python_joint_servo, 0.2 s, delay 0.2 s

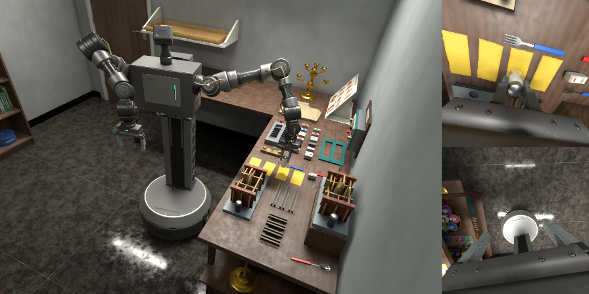R joints 133 -4 -134 110 -34 27 -159, 455 -35 233, 0 0 -100, 0 -100 0, 110. L joints 32 116 -86 99 -30 17 -108, 153 730 95, 11 -2 -99, 20 98 0, 29. Torso joints 726. Base. Camera 1467 587 1063, -80 -14 -58, -21 97 6
right.servo_j([2.313, -0.077, -2.334, 1.916, -0.590, 0.466, -2.781])
right.gripper.move(0.110)
left.servo_j([0.552, 2.020, -1.501, 1.720, -0.530, 0.293, -1.892])
left.gripper.move(0.029)
torso.move(0.726)
base.move(0.000, 0.000, 0.000)

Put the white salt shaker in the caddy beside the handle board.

right.servo_j([2.313, -0.076, -2.334, 1.915, -0.590, 0.467, -2.781])
left.servo_j([0.579, 1.998, -1.360, 2.034, -0.587, 0.050, -1.669])
left.gripper.move(0.000)
